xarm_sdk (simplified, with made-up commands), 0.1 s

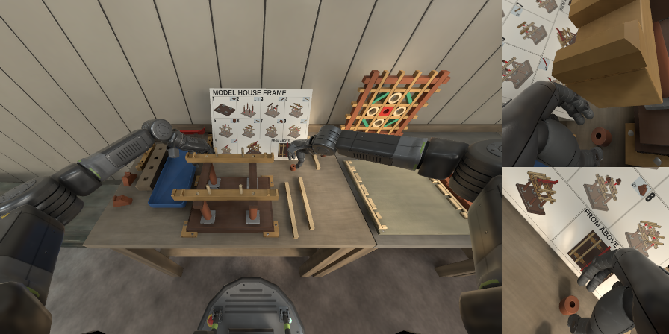R 591 -186 830, 0 0 -100, 96 26 0, 38, tips 15 20 124, 24 73 125, 6 74 125, -10 40 66, -21 39 59. L 583 199 830, 0 0 -100, -50 86 0, 38, tips 15 -20 125, 24 -73 126, 7 -73 126, -10 -41 66, -21 -39 60. Base. Head 0 45. Camera 107 0 1348, 66 0 -75, 0 -100 0
right.set_servo_cartesian([590.8, -186.1, 830.1, 179.9, -0.1, 105.3])
right.set_gripper_position(339)
right.move_thumb(15.0, 20.1, 124.2)
right.move_index(23.8, 73.3, 125.2)
right.move_middle(6.2, 73.5, 124.9)
right.move_ring(-9.9, 40.2, 65.9)
right.move_little(-20.9, 38.8, 59.5)
left.set_servo_cartesian([583.1, 199.4, 830.0, 179.8, 0.0, -149.8])
left.set_gripper_position(333)
left.move_thumb(14.8, -20.4, 124.8)
left.move_index(24.0, -72.9, 125.6)
left.move_middle(6.7, -73.0, 125.7)
left.move_ring(-10.3, -40.6, 66.4)
left.move_little(-21.2, -39.0, 59.6)
base.move(0.0, 0.0, 0.0)
head.move(0.0, 45.0)

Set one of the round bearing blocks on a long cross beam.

right.set_servo_cartesian([590.7, -186.0, 827.9, 180.0, -0.1, 105.4])
right.set_gripper_position(340)
right.move_thumb(15.0, 20.2, 124.3)
right.move_index(23.7, 73.4, 125.2)
right.move_middle(6.2, 73.6, 124.8)
right.move_ring(-10.0, 40.7, 66.2)
right.move_little(-20.6, 38.8, 59.5)
left.set_servo_cartesian([583.2, 199.5, 829.8, 179.9, -0.1, -149.8])
left.move_thumb(14.9, -20.3, 124.8)
left.move_index(23.9, -73.0, 125.6)
left.move_ring(-10.4, -40.7, 65.8)
left.move_little(-21.3, -39.4, 59.3)
head.move(0.0, 44.9)
